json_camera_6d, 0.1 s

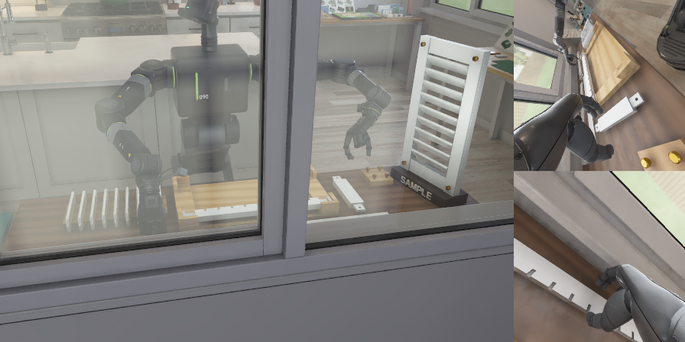R -282 200 1439, -1 91 42, 26 41 -87, 52, tips 15 15 125, 24 82 125, 6 82 125, -10 40 66, -21 40 59. L 374 -61 1800, 15 99 6, 92 -16 35, 61, tips 15 -9 124, 24 -85 126, 6 -85 125, -10 -40 66, -22 -39 60. Base. Camera 1653, 1 -89 -45
{"right": {"position": [-0.282, 0.200, 1.439], "rotation": [0.965, -0.107, 0.241, 0.263, 0.410, -0.873], "gripper": 0.052, "thumb": [0.015, 0.015, 0.125], "index": [0.024, 0.082, 0.125], "middle": [0.006, 0.082, 0.125], "ring": [-0.010, 0.040, 0.066], "little": [-0.021, 0.040, 0.059]}, "left": {"position": [0.374, -0.061, 1.800], "rotation": [-0.358, -0.002, 0.934, 0.921, -0.164, 0.352], "gripper": 0.061, "thumb": [0.015, -0.009, 0.124], "index": [0.024, -0.085, 0.126], "middle": [0.006, -0.085, 0.125], "ring": [-0.010, -0.040, 0.066], "little": [-0.022, -0.039, 0.060]}, "base": [0.000, 0.000, 0.000]}

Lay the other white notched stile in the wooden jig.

{"right": {"position": [-0.281, 0.207, 1.440], "rotation": [0.964, -0.109, 0.244, 0.267, 0.428, -0.863], "gripper": 0.055, "thumb": [0.015, 0.012, 0.124], "index": [0.024, 0.082, 0.125], "middle": [0.006, 0.082, 0.125], "ring": [-0.010, 0.040, 0.066], "little": [-0.021, 0.040, 0.059]}, "left": {"position": [0.374, -0.061, 1.800], "rotation": [-0.357, -0.001, 0.934, 0.921, -0.165, 0.352], "gripper": 0.061, "thumb": [0.015, -0.009, 0.124], "index": [0.024, -0.085, 0.126], "middle": [0.006, -0.085, 0.125], "ring": [-0.010, -0.040, 0.066], "little": [-0.021, -0.039, 0.059]}, "base": [0.000, 0.000, 0.000]}
